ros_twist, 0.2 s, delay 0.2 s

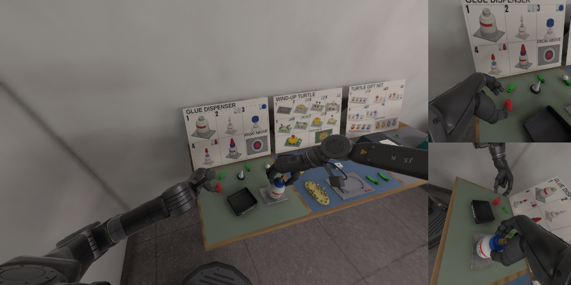R 455 -152 98, 0 0 -100, 8 100 0, 34, tips 15 20 124, 23 70 125, 6 69 125, -10 40 66, -21 39 60. L 415 100 65, 29 -50 -81, -86 -51 0, 39, tips 15 -20 124, 24 -74 126, 6 -73 125, -10 -41 66, -22 -39 60. Base. Camera 107 18 580, 72 17 -68, 22 -98 -1

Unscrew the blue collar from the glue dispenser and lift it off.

right_twist: {linear: {x: 0.000, y: 0.000, z: 0.000}, angular: {x: -0.02, y: 0.00, z: 1.01}}
right_gripper: {position: 0.015}
right_thumb: {thumb_x: 0.003, thumb_y: 0.021, thumb_z: -0.010}
right_index: {index_x: -0.002, index_y: -0.017, index_z: -0.004}
right_middle: {middle_x: 0.001, middle_y: -0.017, middle_z: -0.007}
right_ring: {ring_x: 0.000, ring_y: 0.000, ring_z: -0.013}
right_little: {little_x: 0.004, little_y: 0.000, little_z: -0.006}
left_twist: {linear: {x: 0.000, y: -0.002, z: 0.001}, angular: {x: 0.00, y: 0.00, z: 0.00}}
left_gripper: {position: 0.039}
left_thumb: {thumb_x: 0.000, thumb_y: 0.000, thumb_z: 0.000}
left_index: {index_x: 0.000, index_y: 0.000, index_z: 0.000}
left_middle: {middle_x: 0.000, middle_y: 0.000, middle_z: 0.000}
left_ring: {ring_x: 0.000, ring_y: 0.000, ring_z: 0.000}
left_little: {little_x: 0.000, little_y: 0.000, little_z: 0.000}
cmd_vel: {linear: {x: 0.000, y: 0.000}, angular: {z: 0.00}}
